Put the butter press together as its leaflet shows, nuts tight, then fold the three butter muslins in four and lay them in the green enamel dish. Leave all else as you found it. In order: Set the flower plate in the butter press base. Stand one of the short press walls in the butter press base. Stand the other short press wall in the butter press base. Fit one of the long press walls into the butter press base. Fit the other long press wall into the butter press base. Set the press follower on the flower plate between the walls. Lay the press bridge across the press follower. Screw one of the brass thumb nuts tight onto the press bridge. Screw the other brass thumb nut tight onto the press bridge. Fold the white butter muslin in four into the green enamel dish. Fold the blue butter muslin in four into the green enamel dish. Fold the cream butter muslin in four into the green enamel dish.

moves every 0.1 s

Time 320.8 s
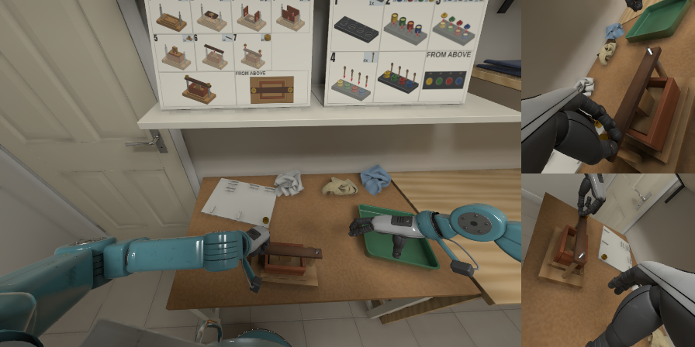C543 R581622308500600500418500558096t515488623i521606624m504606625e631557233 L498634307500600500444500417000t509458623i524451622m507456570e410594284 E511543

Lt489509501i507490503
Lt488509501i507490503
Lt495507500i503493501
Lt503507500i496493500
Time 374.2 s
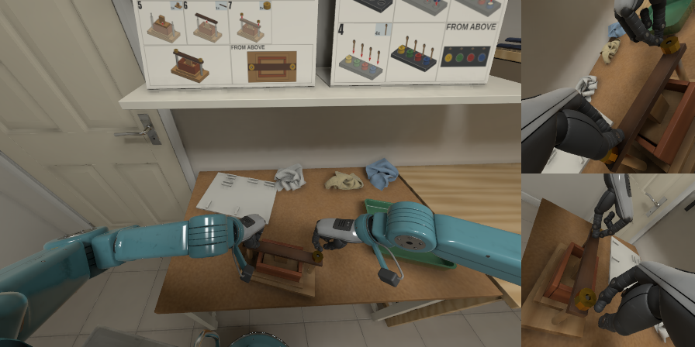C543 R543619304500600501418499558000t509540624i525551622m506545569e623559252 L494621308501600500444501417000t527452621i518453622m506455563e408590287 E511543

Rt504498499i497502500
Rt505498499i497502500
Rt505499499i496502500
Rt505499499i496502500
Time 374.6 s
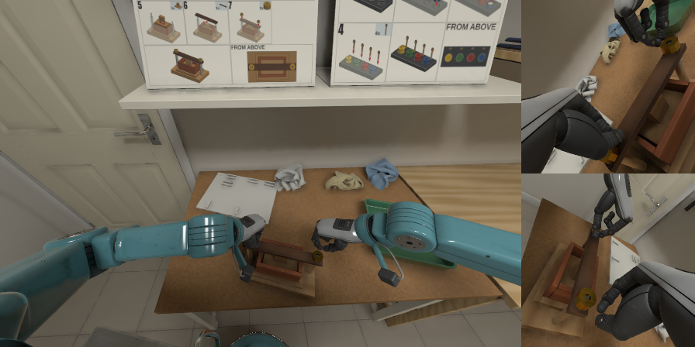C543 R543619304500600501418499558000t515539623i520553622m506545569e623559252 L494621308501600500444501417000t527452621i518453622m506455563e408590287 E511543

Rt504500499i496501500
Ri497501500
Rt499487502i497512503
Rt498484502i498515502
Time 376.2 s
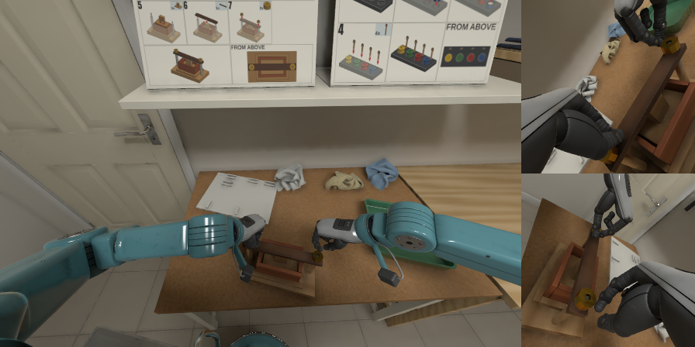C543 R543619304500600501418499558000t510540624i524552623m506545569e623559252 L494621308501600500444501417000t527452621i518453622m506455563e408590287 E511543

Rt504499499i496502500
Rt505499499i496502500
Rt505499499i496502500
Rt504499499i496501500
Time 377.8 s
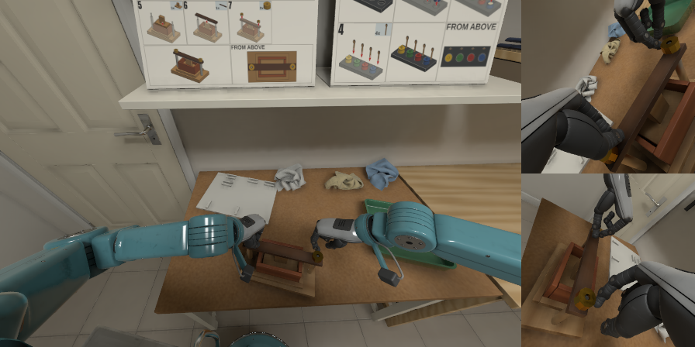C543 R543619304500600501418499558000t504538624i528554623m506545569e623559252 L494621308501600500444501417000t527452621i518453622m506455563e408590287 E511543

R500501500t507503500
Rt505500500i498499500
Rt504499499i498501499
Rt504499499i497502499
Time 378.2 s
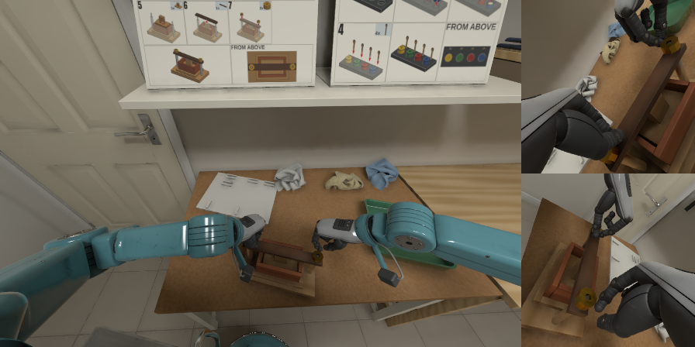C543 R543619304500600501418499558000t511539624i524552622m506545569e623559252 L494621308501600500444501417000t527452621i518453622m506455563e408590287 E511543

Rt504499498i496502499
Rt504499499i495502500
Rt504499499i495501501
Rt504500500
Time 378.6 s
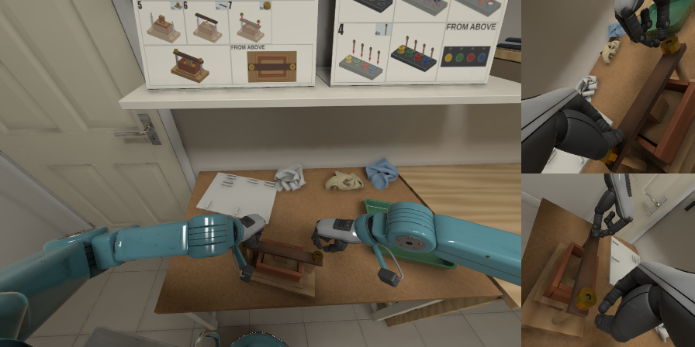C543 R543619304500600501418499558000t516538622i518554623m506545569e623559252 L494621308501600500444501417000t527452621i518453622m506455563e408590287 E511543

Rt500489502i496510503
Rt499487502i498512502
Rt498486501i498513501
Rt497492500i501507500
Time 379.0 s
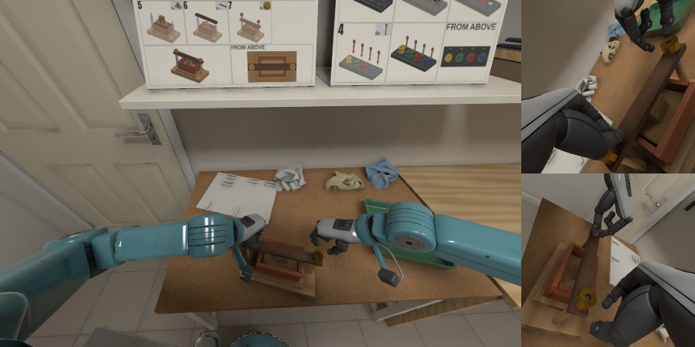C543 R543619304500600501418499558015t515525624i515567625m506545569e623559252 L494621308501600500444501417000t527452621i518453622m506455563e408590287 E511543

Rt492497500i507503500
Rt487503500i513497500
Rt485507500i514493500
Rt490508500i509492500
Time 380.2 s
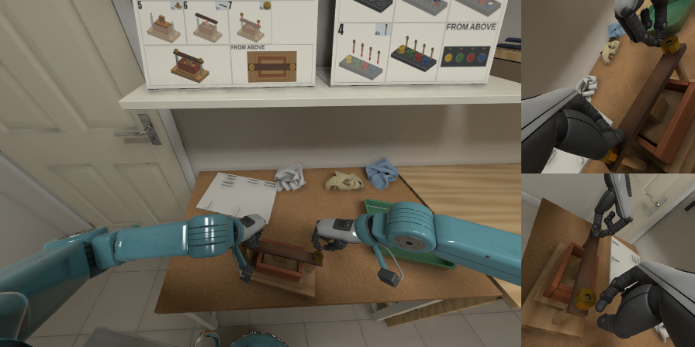C543 R543619304500600501418499558000t511540623i523553622m506545569e623559252 L494621308501600500444501417000t527452621i518453622m506455563e408590287 E511543

Rt505499499i496502500
Rt505499499i496501500
Rt504499499i496501500
hold
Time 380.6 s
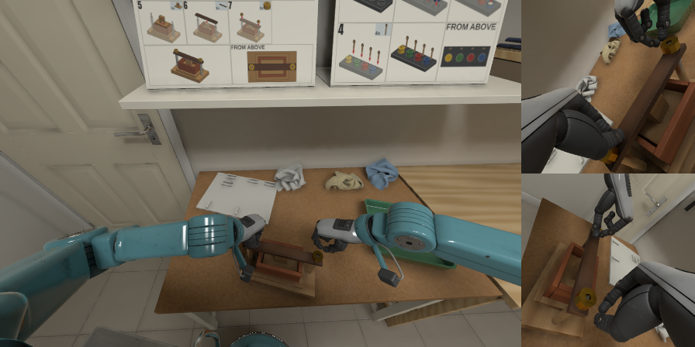C543 R543619304500600501418499558000t517539622i518554622m506545569e623559252 L494621308501600500444501417000t527452621i518453622m506455563e408590287 E511543

Rt499488502i497511503
Rt498485502i498514502
Rt497486502i499513502
Rt494493501i505506501
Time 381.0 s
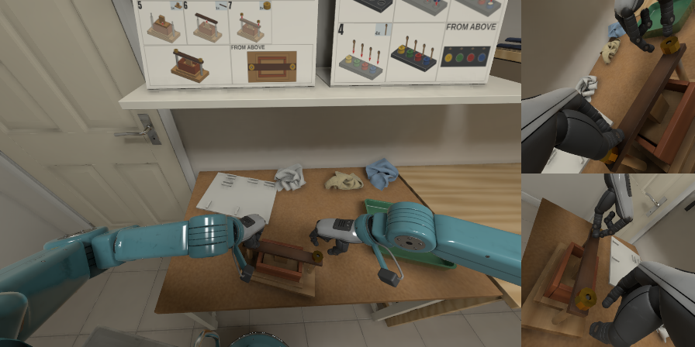C543 R543619304500600501418499558017t515524624i516568625m506545569e623559252 L494621308501600500444501417000t527452621i518453622m506455563e408590287 E511543

Rt488500500i510500500
Rt485506500i514494500
Rt487508500i512493500
Rt495509500i505492500
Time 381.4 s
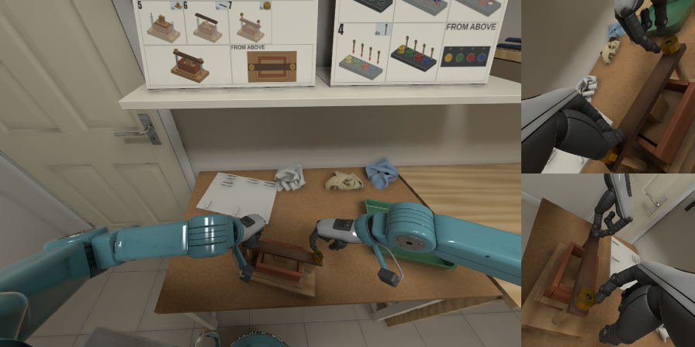C543 R543619304500600501418499558010t498529625i532563625m506545569e623559252 L494621308501600500444501417000t527452621i518453622m506455563e408590287 E511543

Rt504510499i498490498
Rt509511499i493488497
Rt509507500i494491498
Rt506503500i496496499
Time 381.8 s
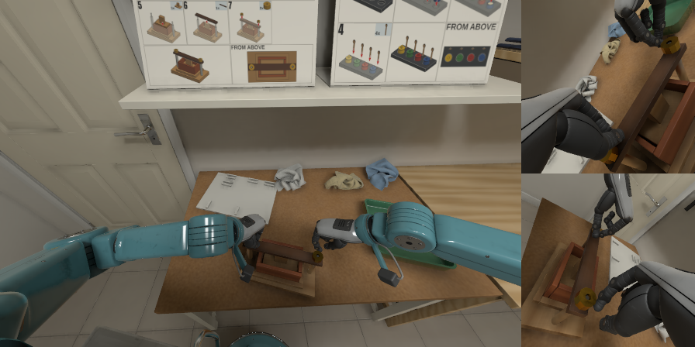C543 R543619304500600501418499558000t507540624i526551623m506545569e623559252 L494621308501600500444501417000t527452621i518453622m506455563e408590287 E511543

Rt504500499i498500499
Rt504499499i498502499
Rt504498499i497502500
Rt505498499i496502500
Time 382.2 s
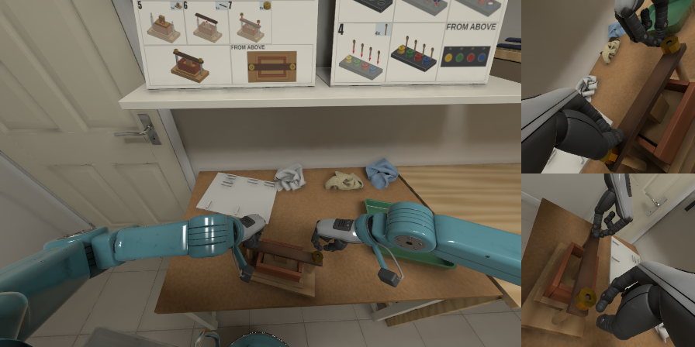C543 R543619304500600501418499558000t512539623i522553622m506545569e623559252 L494621308501600500444501417000t527452621i518453622m506455563e408590287 E511543

Rt505499499i496502500
Rt505500499i496501500
Ri496501500
Rt499489502i496510503
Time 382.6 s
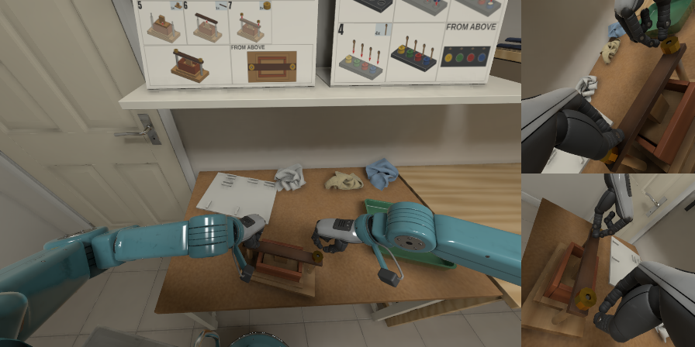C543 R543619304500600501418499558000t517538622i517555622m506545569e623559252 L494621308501600500444501417000t527452621i518453622m506455563e408590287 E511543

Rt498486502i498513502
Rt498486502i499513502
Rt496492501i503507501
Rt490498500i508502500
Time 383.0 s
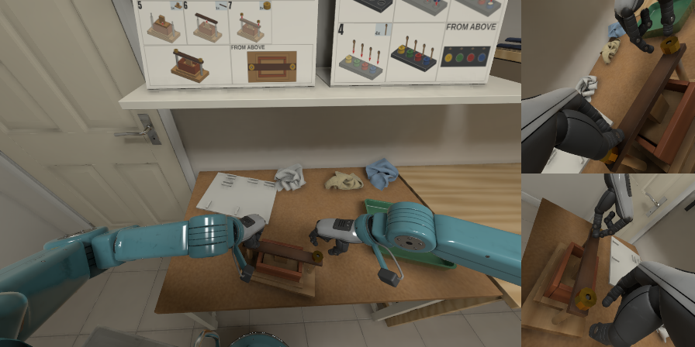C543 R543619304500600501418499558018t514524624i517569625m506545569e623559252 L494621308501600500444501417000t527452621i518453622m506455563e408590287 E511543

Rt486504500i513496500
Rt485508500i513493500
Rt492508500i508492500
Rt500510500i500491499
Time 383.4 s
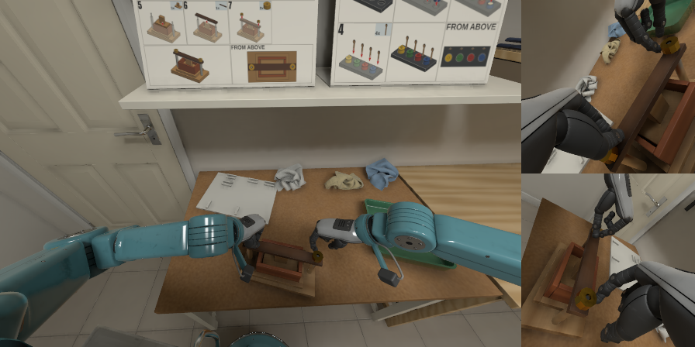C543 R543619304500600501418499558008t498531625i532562625m506545569e623559252 L494621308501600500444501417000t527452621i518453622m506455563e408590287 E511543

Rt508511499i495489498
Rt509510499i493489497
Rt508504499i496494498
Rt505500500i498499499
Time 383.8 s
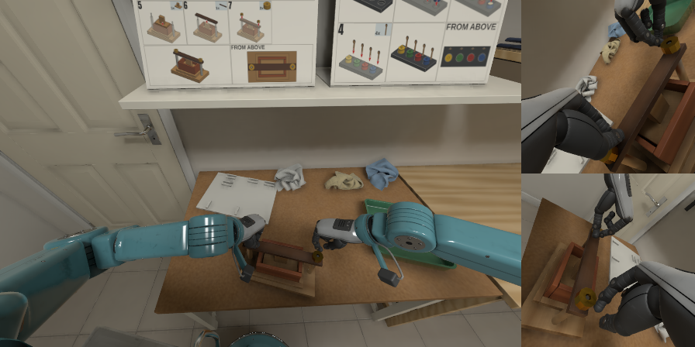C543 R543619304500600501418499558000t508541624i525551622m506545569e623559252 L494621308501600500444501417000t527452621i518453622m506455563e408590287 E511543

Rt504498500i498502500
Rt504498499i497502499
Rt504499499i496502500
Rt505499499i496502500
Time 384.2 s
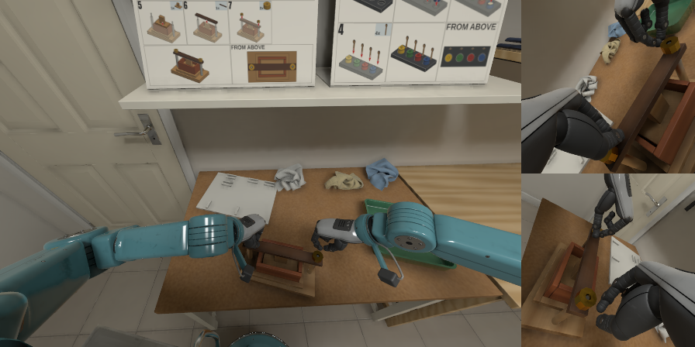C543 R543619304500600501418499558000t513539623i521553622m506545569e623559252 L494621308501600500444501417000t527452621i518453622m506455563e408590287 E511543

Rt505499499i496501500
Ri496501500
Rt503500499
Rt498488502i497512503
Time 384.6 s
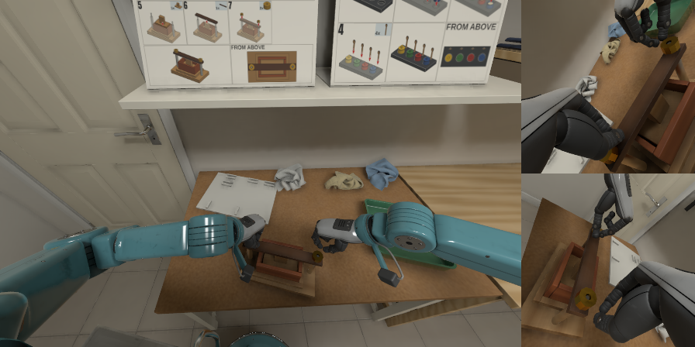C543 R543619304500600501418499558000t518538622i517555622m506545569e623559252 L494621308501600500444501417000t527452621i518453622m506455563e408590287 E511543

Rt498485502i498515503
Rt496486502i500512502
Rt493494500i506505500
Rt487501500i512498500
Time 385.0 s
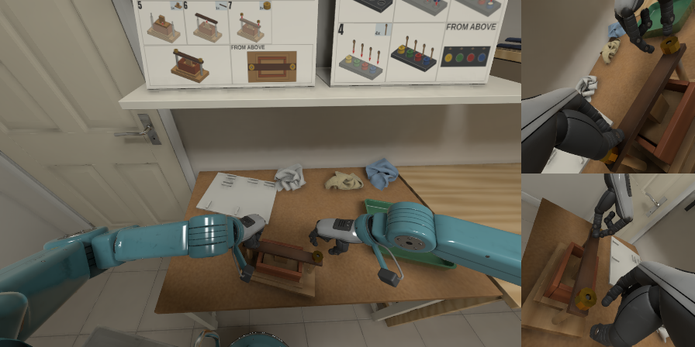C543 R543619304500600501418499558018t511524624i519568625m506545569e623559252 L494621308501600500444501417000t527452621i518453622m506455563e408590287 E511543

Rt485506500i514494500
Rt489508500i510492500
Rt497509500i503492499
Rt505510499i497490498
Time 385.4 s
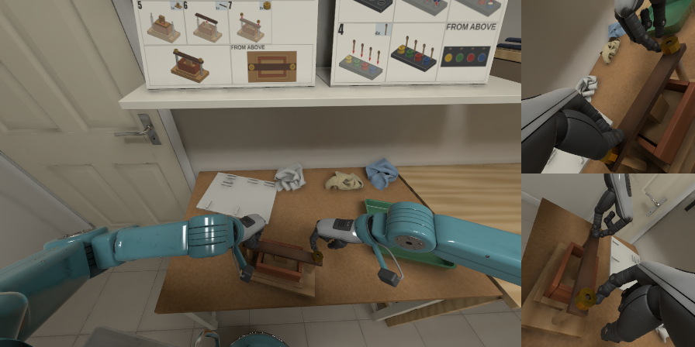C543 R543619304500600501418499558005t499533624i531560625m506545569e623559252 L494621308501600500444501417000t527452621i518453622m506455563e408590287 E511543

Rt508511499i493489497
Rt509506500i495492498
Rt506502500i497497499
Rt504499500i498501500
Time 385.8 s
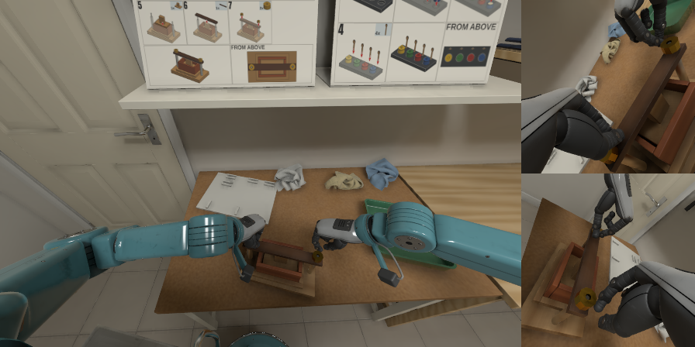C543 R543619304500600501418499558000t509540624i525551622m506545569e623559252 L494621308501600500444501417000t527452621i518453622m506455563e408590287 E511543

Rt503499500i497502500
Rt504499499i496502500
Rt505499499i496502500
Rt505499499i496501500
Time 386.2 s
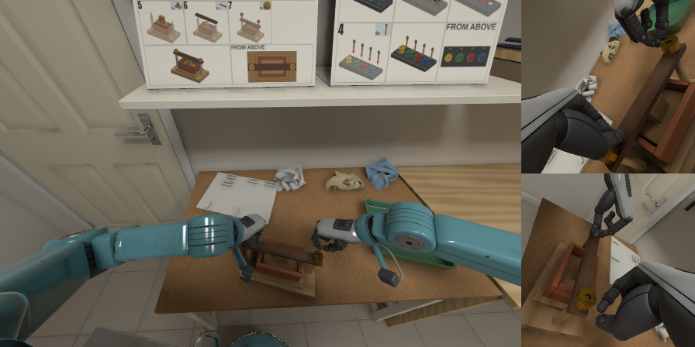C543 R543619304500600501418499558000t514539623i520554622m506545569e623559252 L494621308501600500444501417000t527452621i518453622m506455563e408590287 E511543

Rt504499499i496501500
Rt504500499
Rt499489502i497511503
Rt498485502i498514502
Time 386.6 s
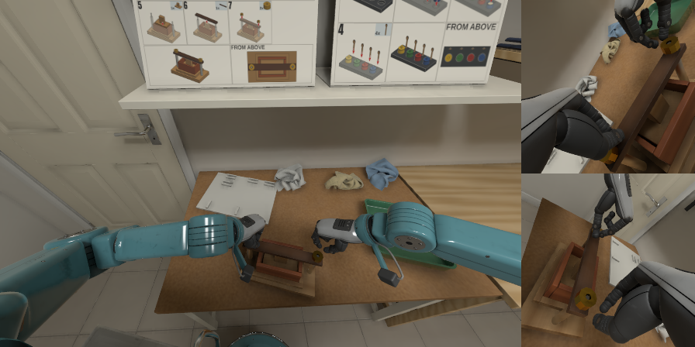C543 R543619304500600501418499558004t517534623i516560624m506545569e623559252 L494621308501600500444501417000t527452621i518453622m506455563e408590287 E511543

Rt498486502i499513502
Rt495493500i503506500
Rt489499500i509500500
Rt485505500i514495500
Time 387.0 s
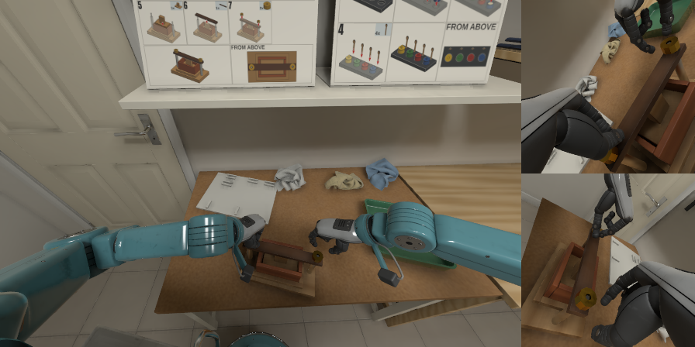C543 R543619304500600501418499558017t508524624i522568625m506545569e623559252 L494621308501600500444501417000t527452621i518453622m506455563e408590287 E511543

Rt486507500i513493500
Rt493508500i506492500
Rt502510500i499491499
Rt508511499i494489497
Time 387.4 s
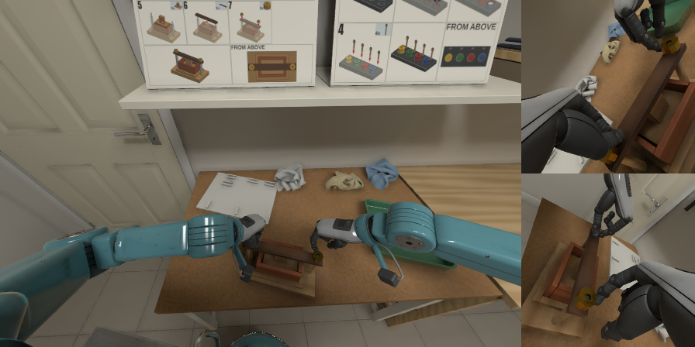C543 R543619304500600501418499558002t500534624i530558625m506545569e623559252 L494621308501600500444501417000t527452621i518453622m506455563e408590287 E511543

Rt510507500
hold
Rt505500500i498499500
Rt503500499i497501500
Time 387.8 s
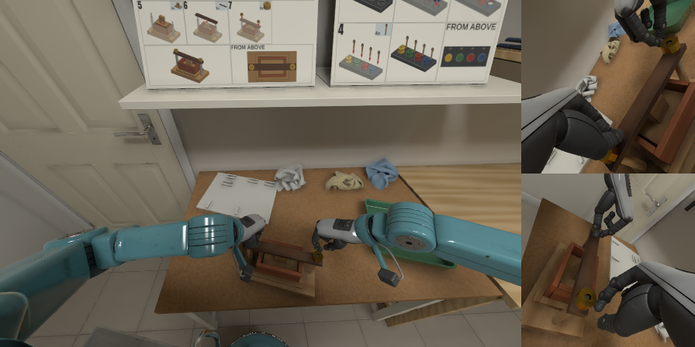C543 R543619304500600501418499558000t510539624i525552622m506545569e623559252 L494621308501600500444501417000t527452621i518453622m506455563e408590287 E511543

Rt504499499i496502500
Rt505499499i496502500
Rt505499499i496502500
Rt505499499i496501500
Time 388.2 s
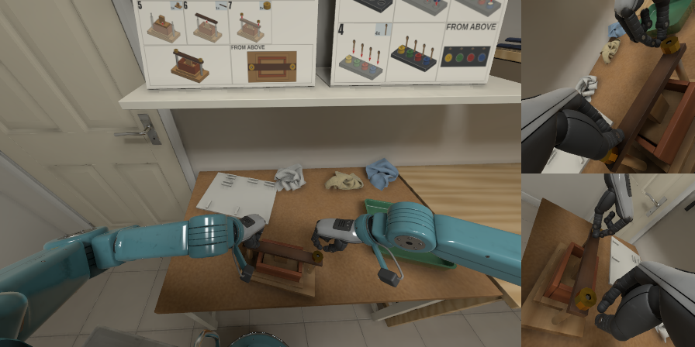C543 R543619304500600501418499558000t515539623i520554622m506545569e623559252 L494621308501600500444501417000t527452621i518453622m506455563e408590287 E511543

Ri496501500
Rt499489502i496510503
Rt498487502i497513503
Rt498487502i498513502
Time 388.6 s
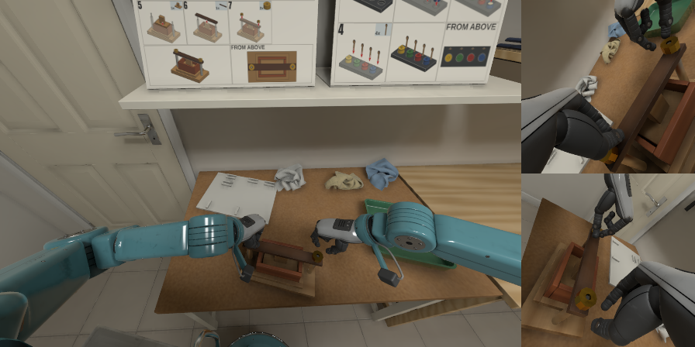C543 R543619304500600501418499558011t516529624i515564625m506545569e623559252 L494621308501600500444501417000t527452621i518453622m506455563e408590287 E511543

Rt497492500i502507500
Rt492497500i508502500
Rt487503500i513497500
Rt485507500i514493500
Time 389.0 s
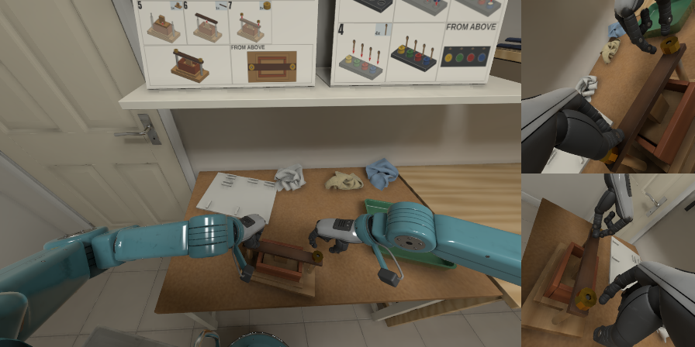C543 R543619304500600501418499558016t505525625i526567625m506545569e623559252 L494621308501600500444501417000t527452621i518453622m506455563e408590287 E511543

Rt490508500i509492500
Rt498509500i501491499
Rt506511499i495490498
Rt509511499i493489497
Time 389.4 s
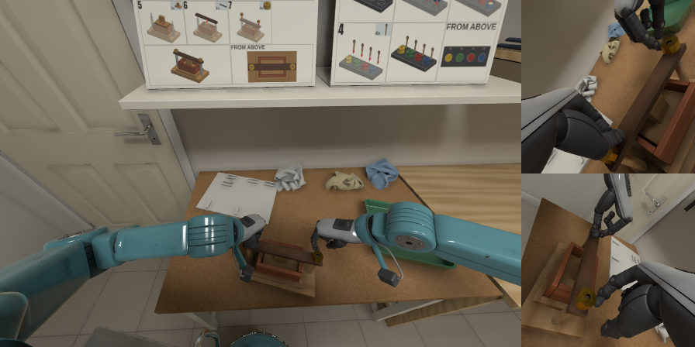C543 R543619304500600501418499558000t502537624i528556624m506545569e623559252 L494621308501600500444501417000t527452621i518453622m506455563e408590287 E511543

Rt509505500i496493498
Ri498498499
Rt503499500i498501500
Rt503499499
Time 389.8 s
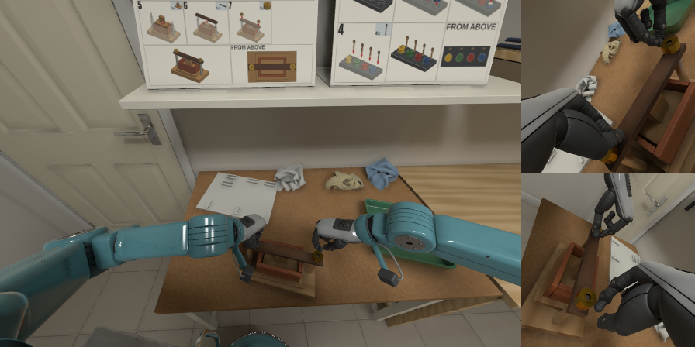C543 R543619304500600501418499558000t510540624i524552623m506545569e623559252 L494621308501600500444501417000t527452621i518453622m506455563e408590287 E511543

Rt503499499i498501500
Rt503499499i497501500
Rt503499499i497502499
hold
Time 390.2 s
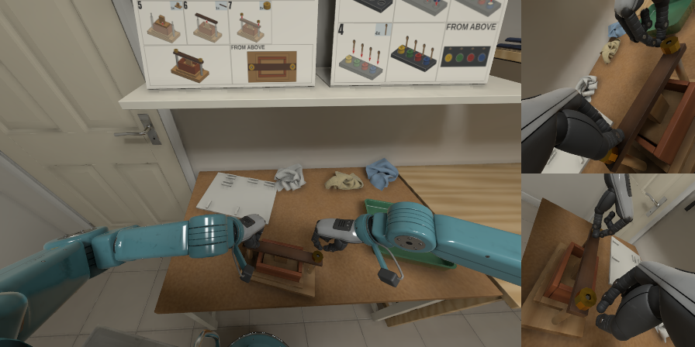C543 R543619304500600501418499558000t513539623i521553622m506545569e623559252 L494621308501600500444501417000t527452621i518453622m506455563e408590287 E511543

Rt502499499i498502500
Rt496489502i500511503
Rt494486502i501513503
Rt494487501i502511502
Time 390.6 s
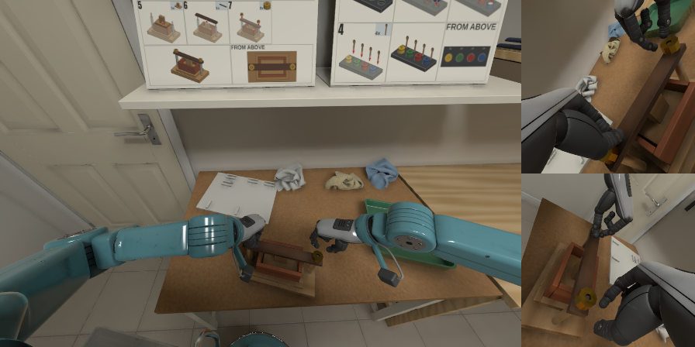C543 R543619304500600501418499558011t510528624i521564625m506545569e623559252 L494621308501600500444501417000t527452621i518453622m506455563e408590287 E511543

Rt494494500i505505500
Rt492501500i508499500
Rt490505500i509495500
Rt492506500i507494500
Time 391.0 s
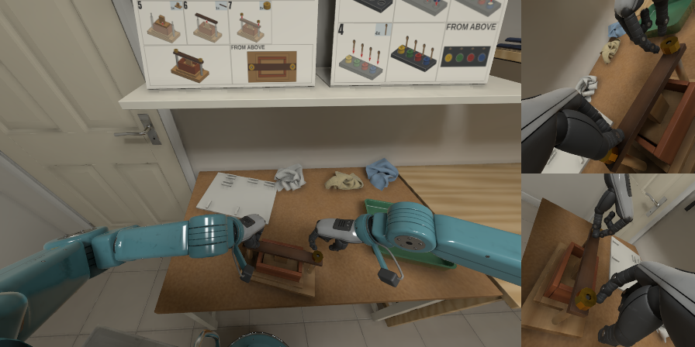C543 R543619304500600501418499558012t500528624i530564625m506545569e623559252 L494621308501600500444501417000t527452621i518453622m506455563e408590287 E511543

Rt498507500i502493500
Rt505509500i497491499
Rt509511499i493489497
R500501500t509507500
